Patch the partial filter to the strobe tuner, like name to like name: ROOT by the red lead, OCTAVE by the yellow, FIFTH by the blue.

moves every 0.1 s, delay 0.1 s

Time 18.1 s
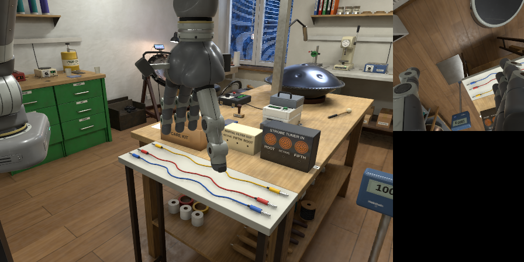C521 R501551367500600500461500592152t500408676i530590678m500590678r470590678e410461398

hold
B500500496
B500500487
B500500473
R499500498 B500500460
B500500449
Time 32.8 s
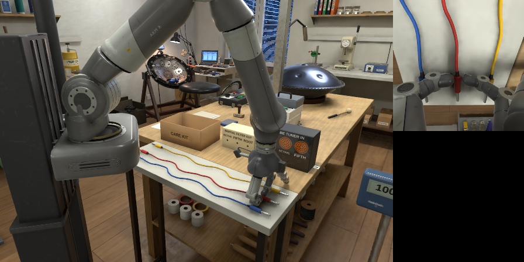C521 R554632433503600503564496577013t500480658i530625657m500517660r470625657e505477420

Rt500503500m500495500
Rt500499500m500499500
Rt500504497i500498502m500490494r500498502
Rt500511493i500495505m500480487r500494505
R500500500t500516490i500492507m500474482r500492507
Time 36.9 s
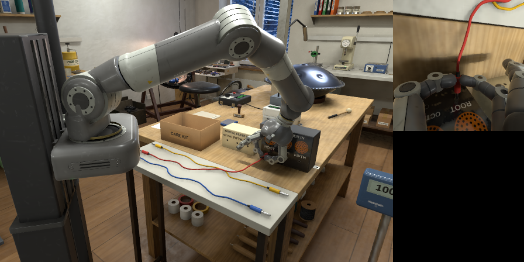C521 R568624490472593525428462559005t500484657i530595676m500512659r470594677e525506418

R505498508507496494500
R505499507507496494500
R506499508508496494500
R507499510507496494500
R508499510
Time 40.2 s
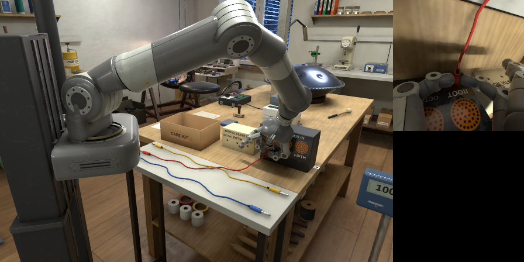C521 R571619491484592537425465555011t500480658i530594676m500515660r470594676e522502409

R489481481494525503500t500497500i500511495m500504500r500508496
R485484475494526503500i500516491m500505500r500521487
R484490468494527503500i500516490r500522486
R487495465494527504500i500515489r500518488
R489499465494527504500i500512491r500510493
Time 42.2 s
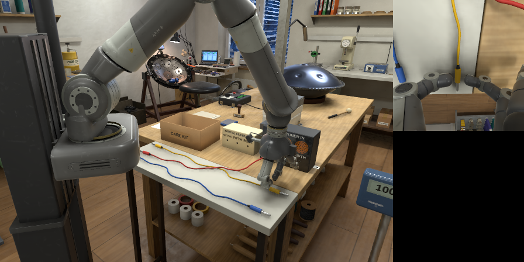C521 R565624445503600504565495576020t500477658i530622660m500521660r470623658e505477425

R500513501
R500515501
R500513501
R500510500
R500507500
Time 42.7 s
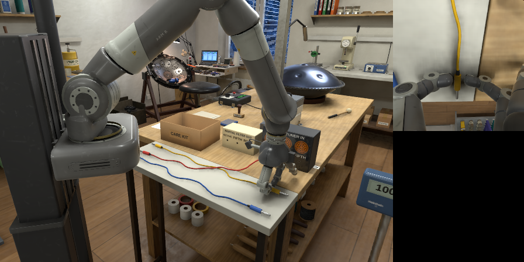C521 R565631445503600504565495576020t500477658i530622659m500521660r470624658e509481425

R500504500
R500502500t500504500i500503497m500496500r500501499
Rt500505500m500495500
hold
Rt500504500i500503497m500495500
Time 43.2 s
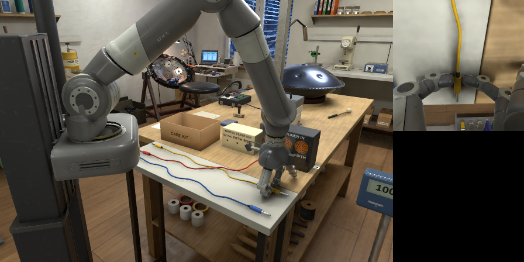C521 R565632445503600504565495576013t500480658i530621660m500517660r470623659e509481426

Rt500503500m500495500
Rt500498500m500499500
Rt500504497i500502498m500491495r500500499
Rt500511493i500499501m500481488r500497503
Rt500516489i500495504m500475482r500494505
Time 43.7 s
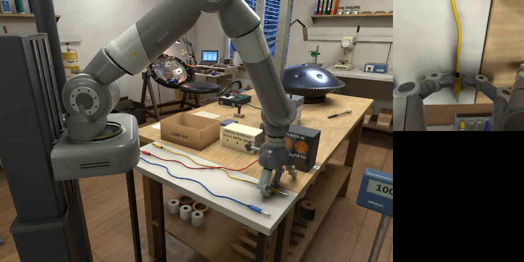C521 R565632445503600504565495576006t500483657i530619662m500512659r470620662e509482426

R500496500t500515491i500493505m500477484r500493506
R500491500500499500500t500517491i500492506m500475484r500492506
R500485500502494500500i500492505r500493505
R500481501503488500500i500492505r500496503
R501481504504481500500i500493504
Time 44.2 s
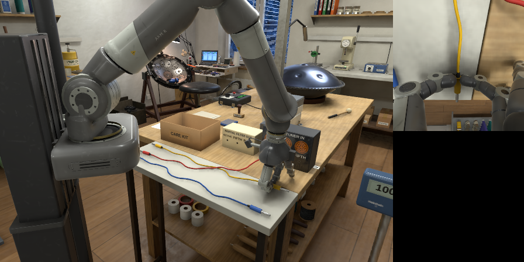C521 R565627445503600506560494580004t500484657i530609669m500512659r470608670e508479424

R502484509506477501500i500493504m500474483
R504489514506476501500i500493504r500500499
R505494517506475501500
R504499520506475501500i500496502r500499500
R504500520506475501500r500493504
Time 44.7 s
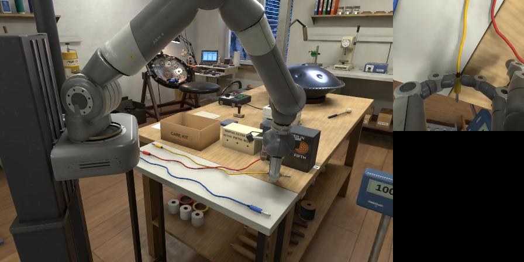C521 R567621454496599517515484598004t500484657i530599675m500512659r470607670e508481412

R504501520507475501500
R505502520507476501500i500498501r500493504
R506503519506476501500
R506502520506475500500
R507502520506475500500
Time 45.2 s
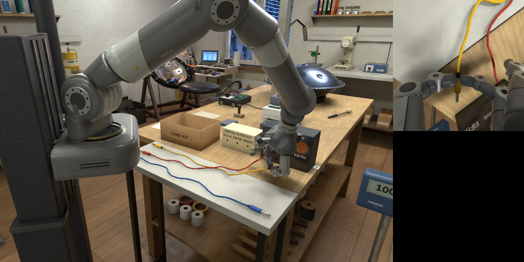C521 R570622465485596523469473591004t500484657i530597676m500512659r470599675e516492408

R508503519506476501500i500499500r500498501
R511504518506476501500
R512504516506476500500
R509502513505480500500i500499500
R506502508504486500500
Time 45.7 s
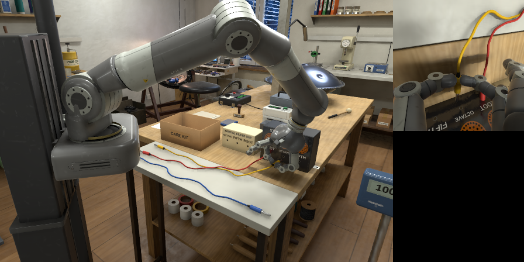C521 R575623473474593524435464567004t500484657i530596676m500512659r470598675e523504410

R503501504502493500500
R501500501
R500500500500500500500
R500500500
hold
R501499500
R503499502
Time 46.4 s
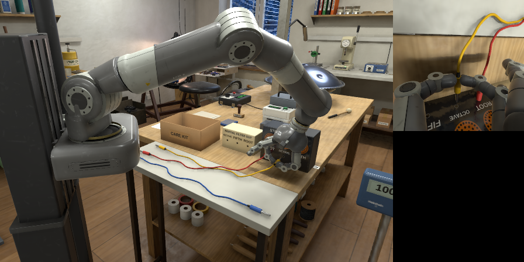C521 R576623475471593524429462560004t500484657i530595676m500512659r470598676e525508412

R505500504500499500500
R505501505
R504500506
R504499507
R506499507
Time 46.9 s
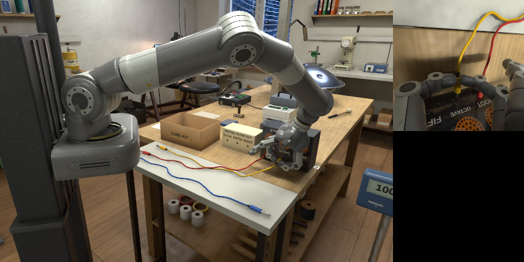C521 R578623477471593524429462559004t500484657i530595676m500512659r470598676e526511415

R506500506501500499500
R505500506503499498500
R504499506505498496500
R505499507506497495500
R505499507507496494500
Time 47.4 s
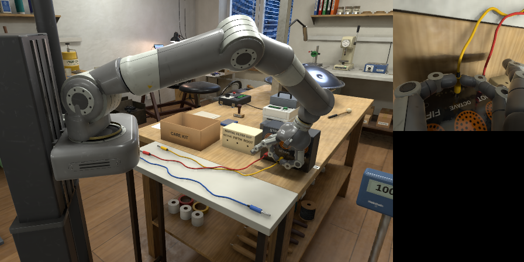C521 R581623480474592528426462556004t500484657i530595676m500512659r470598676e526512413

R505499507507496494500
R506498509507496494500
R507499511507497494500
R508499511505498496500
R506498509
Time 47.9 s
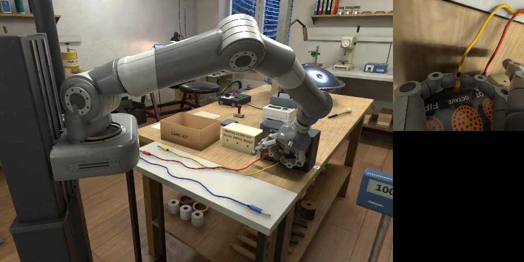C521 R583623483481591537420464548005t500484658i530595676m500512659r470598676e526512408

R505499508
hold
R502499504
R500499502
R499499500
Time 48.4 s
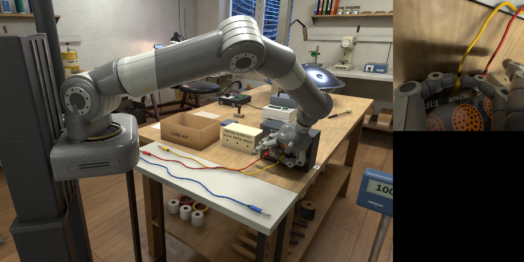C521 R583623483482591538419464547005t500484658i530595676m500512659r470598676e526512408

R498499499
R498499499
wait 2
R500499502
R502499504
R503499506
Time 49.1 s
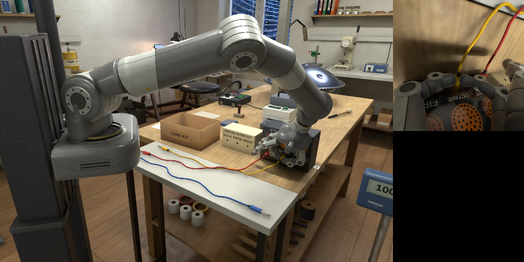C521 R583623483482591538419464547005t500484658i530595676m500512660r470598676e526512408

R505499507
hold
hold
R502499504
R501499502
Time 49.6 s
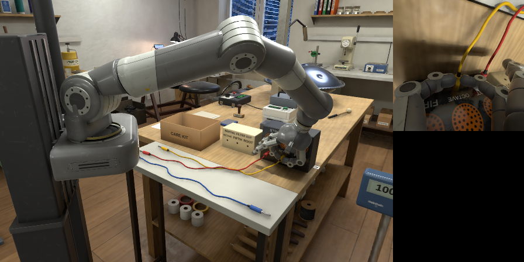C521 R583623483482591538420464547005t500484658i530595676m500512660r470598676e526512408

R500499502
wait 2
R501499503t500509495m500486492
R502499504t500500499m500499500
R502497502t500498500m500501500
R500494500t500497500m500502500
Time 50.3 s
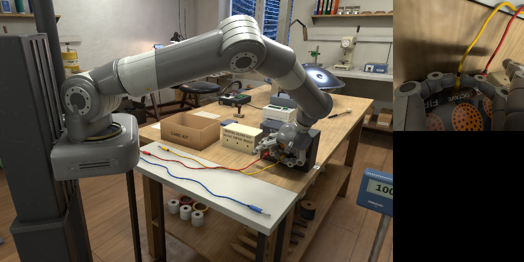C521 R584623484482591538419464547007t500483658i530595676m500513660r470598676e526512408

R498490494499504500500t500497500m500503500
R496485489498509501500
R493482484496514502500t500499500i500511494m500502500r500510494
R488481480495518502500t500498500i500517491m500504500r500516490
R481482473496519502500t500497500i500517490m500505500r500520487
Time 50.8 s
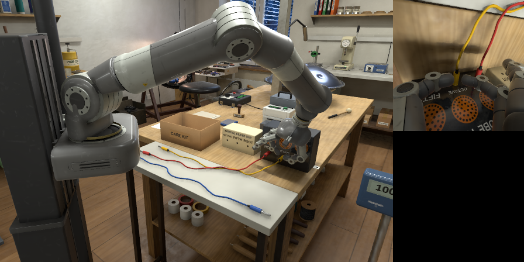C521 R582617480485592537426465558013t500480658i530597675m500516660r470599675e522504405

R476483465496520503500i500515490m500504500r500516489
R473485462495520503500i500513491r500511491
R472487462495519503500i500510493r500506495
R472488461495519503500i500506495r500503497
R473488460495519503500r500505496
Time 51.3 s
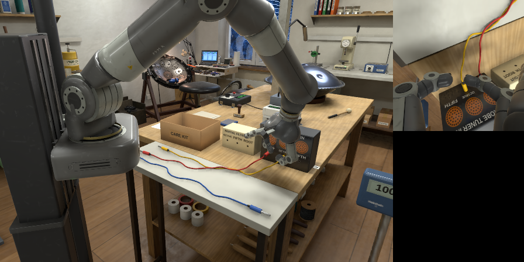C521 R569608462495594533455469584020t500477658i530622660m500520660r470621661e506483397

R473488460496519503500
R473488461496519503500r500502498
R473490461495519503500i500501499
R473491461495519503500
R473493460495519503500
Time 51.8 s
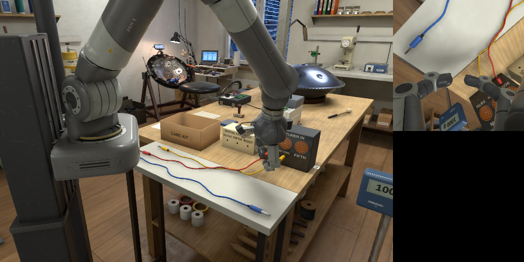C521 R552601437502597524495476597020t500477658i530624657m500521660r470624657e483463396

R474497460495519503500
R480510465495519503500
R488523474495519503500
R499534489495519503500
R507539500495519503500
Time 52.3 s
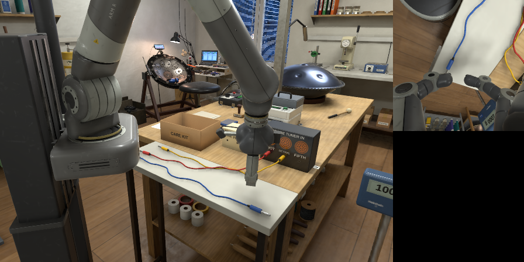C521 R542607419505599515532484593020t500477658i530625657m500521660r470624657e481461399

R507536505494519503500t500501500
R504529504494518502500
R502520502495515501500
R501513501497511501500
R501506501498506500500
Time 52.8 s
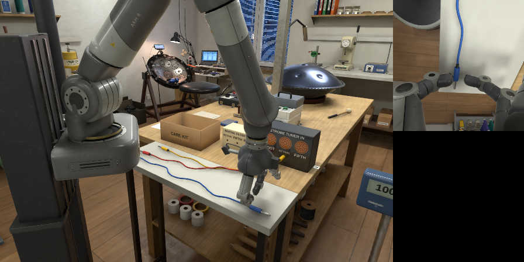C521 R544622420503600506560493580020t500477658i530625657m500521660r470624657e493467408

hold
hold
hold
R500507500
R500513500
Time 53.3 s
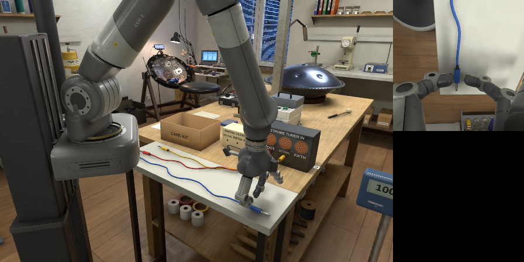C521 R544624420504600504564495577019t500478658i530625657m500521660r470624657e496469410

R500515500
R500513500
R500510500
R500507500
R500504500
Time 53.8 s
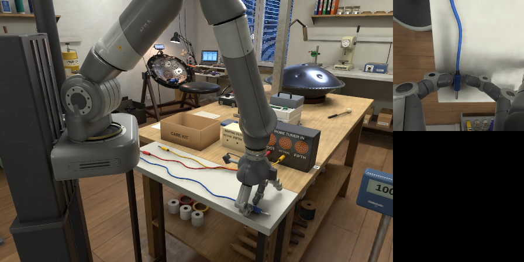C521 R544630420503600504564495577019t500478658i530625657m500521660r470624657e500472410

R500502500t500504500m500496500
R500501500t500505500m500495500
Rm500495500
Rt500504500m500495500
Rt500503500m500495500
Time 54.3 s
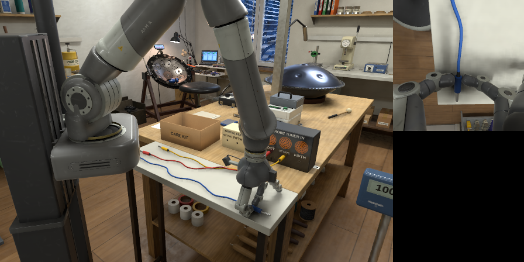C521 R544632420503600504564495577011t500482658i530625657m500516660r470624657e501473410

Rt500501498i500499501m500495497r500499501
Rt500507495i500494505m500485491r500495505
Rt500513491i500493506m500476483r500493506
R500499500t500515491i500492506m500475483r500492506
R500496500t500516491i500492506m500475483r500491507
